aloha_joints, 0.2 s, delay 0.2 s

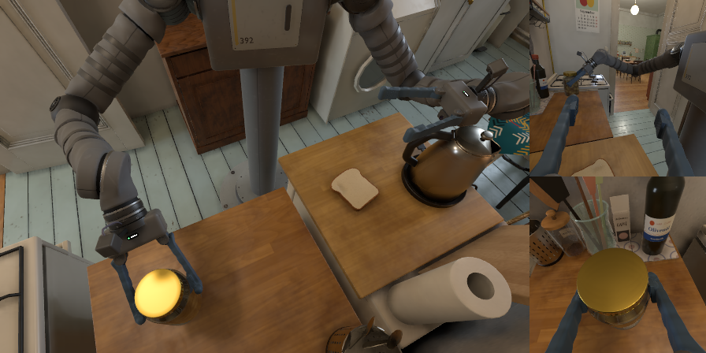R joints 48 46 -39 102 -151 74 -2, 700 -247 158, 72 28 -63, 36 -93 0, 92. L joints 11 38 19 112 -88 113 -93, 398 251 275, 1 -100 -7, -99 -1 -10, 124. Camera 781 -80 700, -51 6 -86, 11 99 0
[0.199, 0.671, 0.331, 1.951, -1.542, 1.969, -1.624, 1.00, 0.845, 0.805, -0.687, 1.785, -2.634, 1.296, -0.040, 0.74]

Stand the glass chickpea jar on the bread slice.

[0.198, 0.671, 0.332, 1.951, -1.542, 1.969, -1.624, 1.00, 0.846, 0.797, -0.703, 1.840, -2.633, 1.313, -0.038, 0.56]
